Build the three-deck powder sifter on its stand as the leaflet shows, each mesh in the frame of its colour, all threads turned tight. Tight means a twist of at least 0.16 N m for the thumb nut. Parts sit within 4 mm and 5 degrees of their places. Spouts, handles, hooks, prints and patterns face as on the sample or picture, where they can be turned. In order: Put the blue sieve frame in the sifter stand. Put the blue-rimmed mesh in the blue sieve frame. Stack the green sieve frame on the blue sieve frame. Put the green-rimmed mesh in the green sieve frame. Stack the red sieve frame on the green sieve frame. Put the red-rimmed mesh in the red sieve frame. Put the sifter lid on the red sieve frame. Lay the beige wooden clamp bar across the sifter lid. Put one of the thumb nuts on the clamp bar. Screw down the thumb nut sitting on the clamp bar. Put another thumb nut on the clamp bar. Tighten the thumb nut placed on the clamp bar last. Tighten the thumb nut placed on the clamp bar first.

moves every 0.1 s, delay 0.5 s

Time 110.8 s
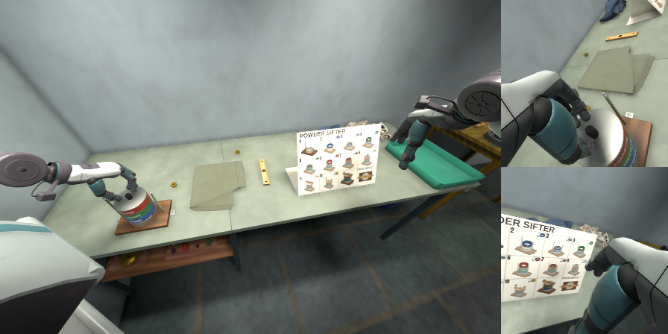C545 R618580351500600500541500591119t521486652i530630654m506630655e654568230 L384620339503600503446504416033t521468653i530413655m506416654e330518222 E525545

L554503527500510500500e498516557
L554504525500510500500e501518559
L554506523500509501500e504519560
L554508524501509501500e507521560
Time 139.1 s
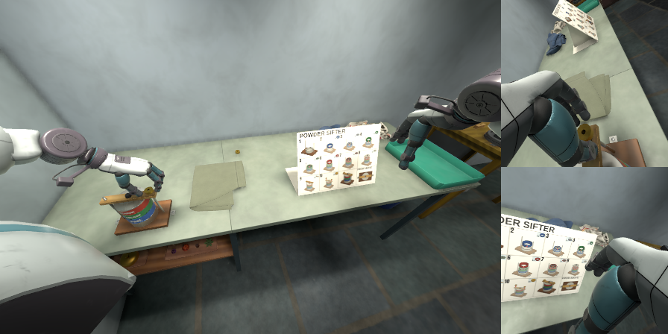C545 R618580351500600501541500591119t521486652i530630654m506630655e654568230 L405621343500600500411500454040t522473654i530412655m506412655e332508251 E525545

L510500476
L497500475t507501501
L485501479t505505502
L477502490t503508502
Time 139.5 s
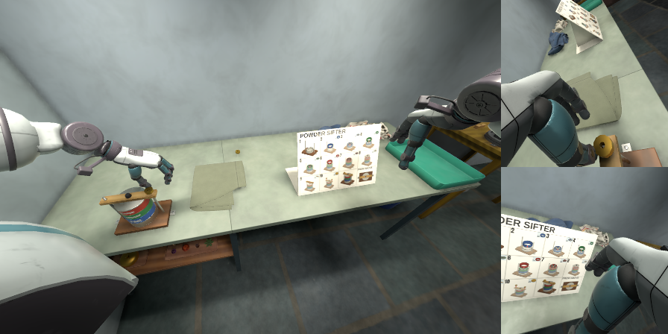C545 R618580351500600500541500591119t521486652i530630654m506630655e654568230 L411621351499600499411499454045t519477653i530411655m506411655e333512260 E525545

L475502503t499510502
L480501515t496509501
L490500523t493506500
L503501524t493501500
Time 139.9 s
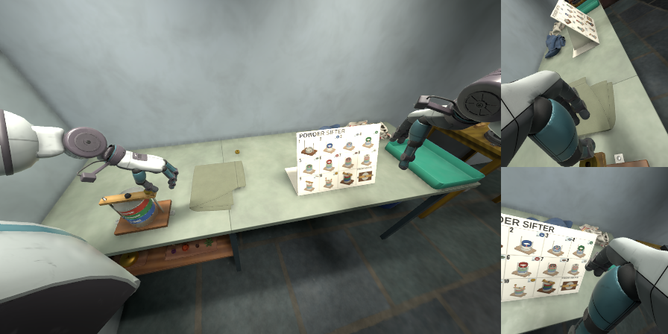C545 R618580351500600500541500591119t521486652i530630654m506630655e653568230 L415621344499600500411499454034t522466652i530411655m506411655e332508259 E525545

L515501519t494498499
L522500508t497495499
L524499496t499493499
L518499485t502493500
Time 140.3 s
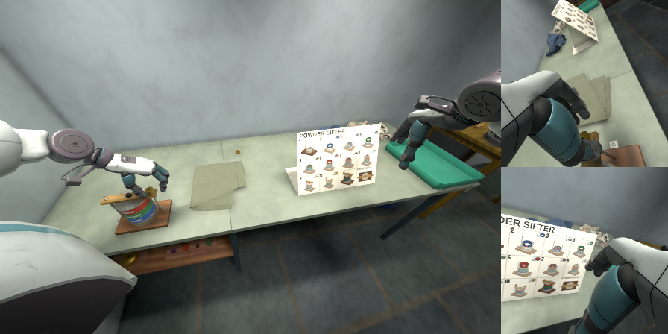C545 R618580351500600501541499591119t521486652i530630654m506630655e654568231 L407621344500600500411500454044t528476654i530411655m506411655e332509254 E525545

L509500476t506494500
L497501475t509499501
L485502478t509505502
L477502489t506510502
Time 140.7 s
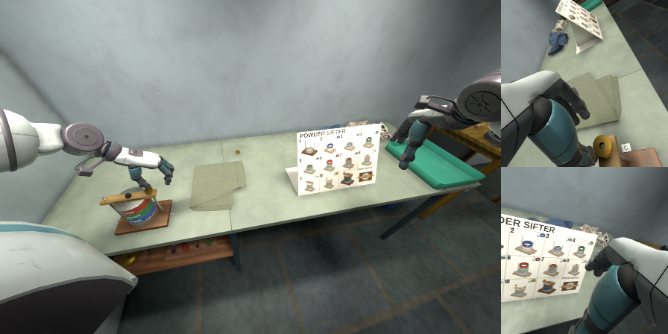C545 R618580351500600500541500591119t521486652i530630654m506630655e654568230 L411622351500600499411499454048t517479653i530411655m506411655e332512260 E525545

L474502503t501512502
L480501515t497511501
L490501523t494508501
L495501519t493502500
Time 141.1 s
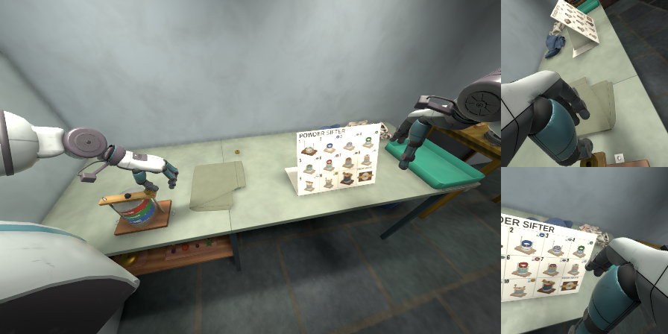C545 R618580351500600500541500591119t521486652i530630654m506630655e653568230 L415621345499600500411499454032t519464651i530411655m506411655e332509259 E525545

L492500505t494498499
L490499490t495496499
L495499480t499496499
L500500481t501496500
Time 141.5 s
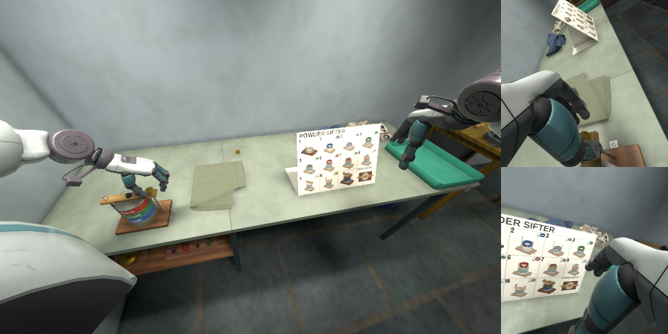C545 R618580351500600501541499591119t521486652i530630654m506630655e654568231 L407622344500600500411500454044t528476654i530411655m506411655e332509254 E525545

L501500490
L501501498
hold
hold
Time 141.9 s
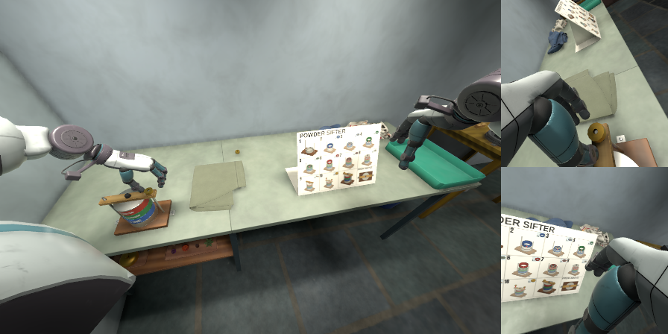C545 R618580351500600500541500591119t521486652i530630654m506630655e654568230 L404622346500600500411499454046t520477653i530411655m506411655e331510253 E525545

L505500513
L510500525
L517500527
L521500518
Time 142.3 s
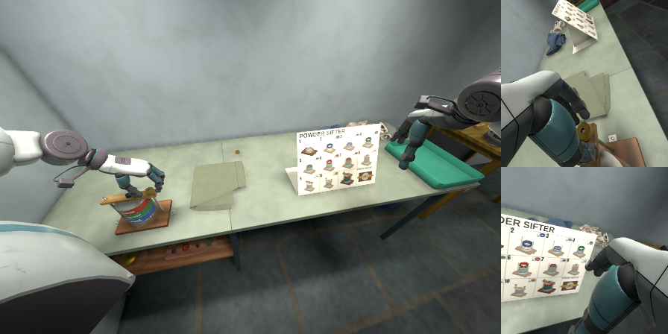C545 R618580351500600501541500591119t521486652i530630654m506630655e654568230 L404622342500600500411500454042t521473653i530411655m506411655e332508251 E525545

L524500503t501495499
L522499490t503494499
L515499479
L504500474t507499501
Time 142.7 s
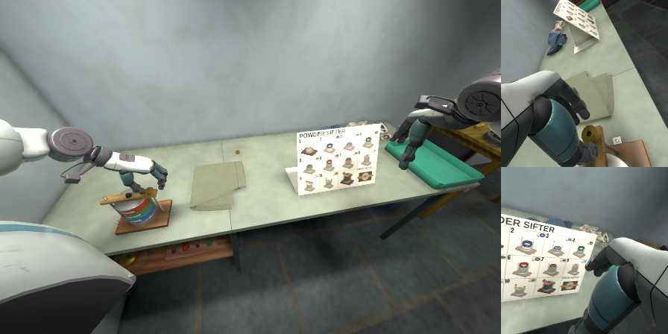C545 R618580351500600501541499591119t521486652i530630654m506630655e654568231 L406622347500600500411500454044t521476654i530411655m506411655e332511256 E525545

L490501477t507503501
L480501485t505507502
L476501498t501509502
L477501509t497509501
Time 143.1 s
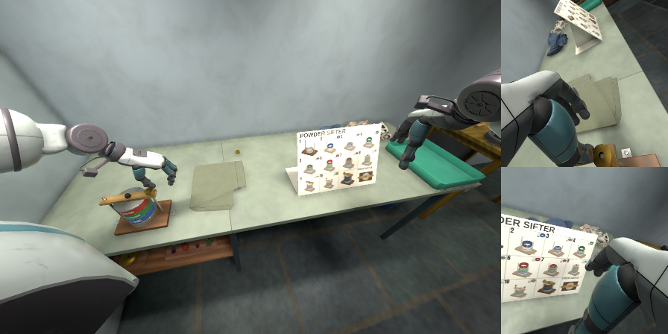C545 R618580351500600500541500591119t521486652i530630654m506630655e654568230 L414622350499600500411499454040t516472652i530411655m506411655e333512261 E525545

L485501519t495507501
L494501524t492503500
L500500518t493499500
L501500508t495496499
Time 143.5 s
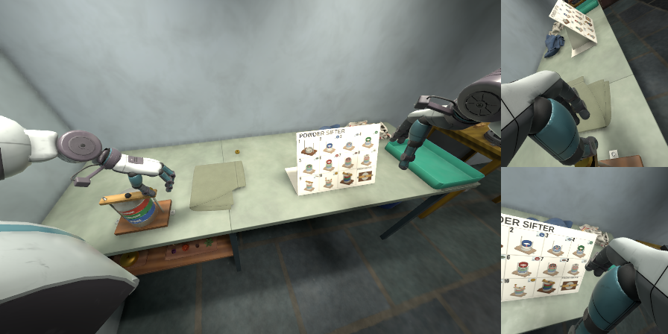C545 R618580351500600501541500591119t521486652i530630654m506630655e653568230 L413622342499600500411499454035t527466652i530411655m506411655e332508256 E525545

Lt497495499
Lt498495499
Lt500497499
Lt502497500
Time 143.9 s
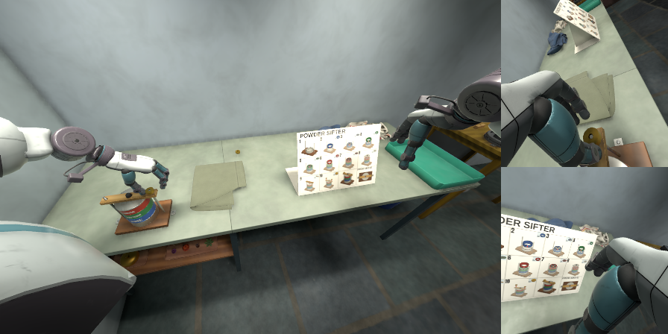C545 R618580351500600501541499591119t521486652i530630654m506630655e654568230 L407622347500600500411500454048t524480654i530411655m506411655e332511256 E525545

L500499501t502500500i500498500m500498500
L501492500t502502500i500497500m500497500
L501484501t502502500m500497500
L505478505500499500500t502502500
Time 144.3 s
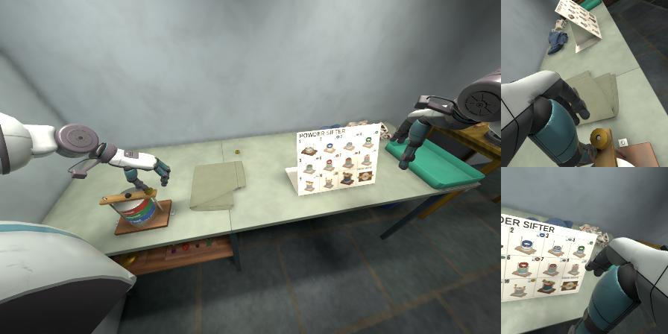C545 R618580351500600500541500591119t521486652i530630654m506630655e654568230 L407622349499600500411499454044t519475653i530411655m506411655e332512257 E525545

L511479513
L521491527500498500500
L528504540500497500500
L532512546500497500500
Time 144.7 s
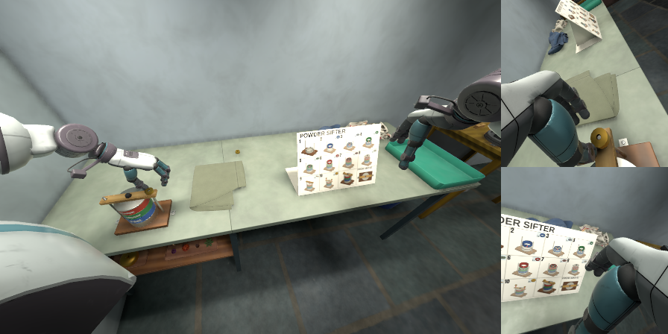C545 R618580351500600500541500591119t521486652i530630654m506630655e654568230 L407621349500600500411500454044t520475653i530409655m506409655e332511256 E525545

L532512547500497500500
L533511545500496500500
L533511544501496500500
L533511545501496500500
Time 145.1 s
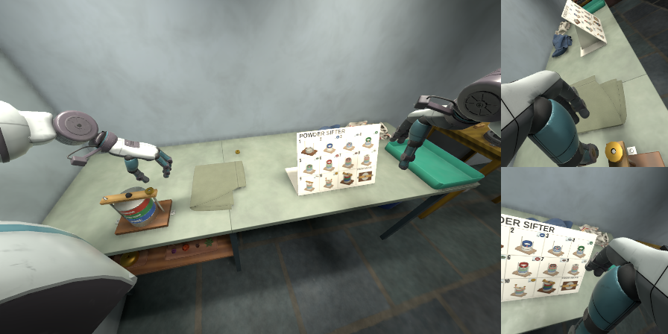C545 R618580351500600501541499591119t521486652i530630654m506630655e654568231 L411614355499600500412500453048t522476653i530408655m506408655e332511260 E525545

L533511546501497500500
L533511546501497500500
L532511546501497500500
L532511545501496500500
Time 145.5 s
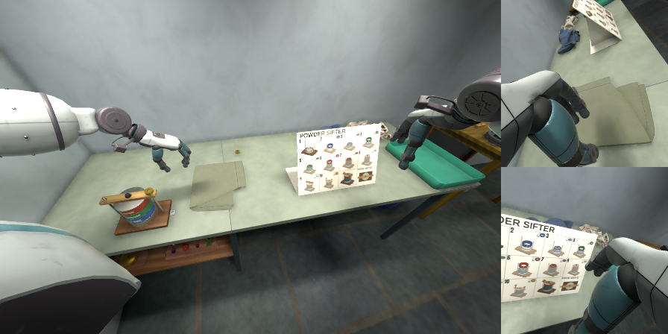C545 R618580351500600500541500591119t521486652i530630654m506630655e654568230 L424618373500600499414499449048t522476653i530408655m506408655e335525279 E525545

L533511545501496500500e531538537
L533512545502497501500e534534537
L533511546502497501500e537531536
L533512546501497501500e540529535
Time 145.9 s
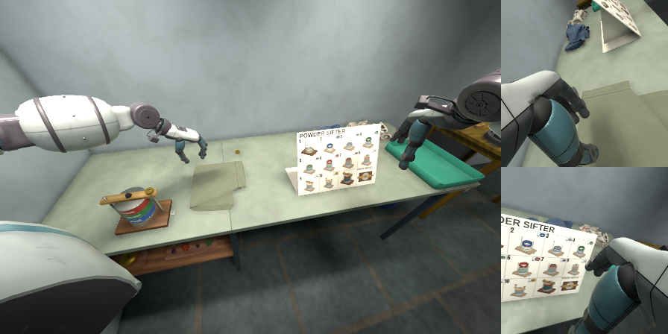C545 R618580351500600500541500591119t521486652i530630654m506630655e654568230 L437623391500600499417499445048t522476653i530408655m506408655e342543296 E525545

L533511546501497500500e542525534
L532512546501496500500
L532512545501496501500
L532515544502497501500
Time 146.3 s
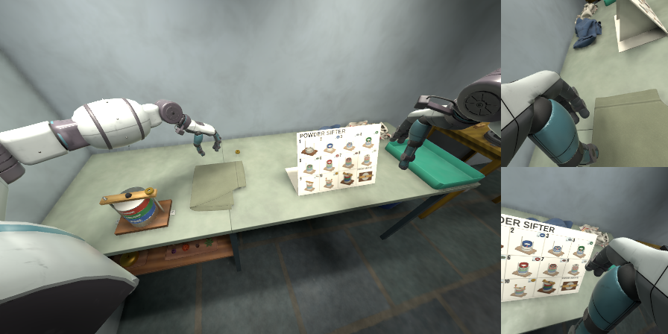C545 R618580351500600500541500591119t521486652i530630654m506630655e654568230 L450627409500600499419499441048t522476653i530408655m506408655e355559312 E525545

L530520541502497501500
L522531531502497500500
L514538520501497500500
L505537509e515512503
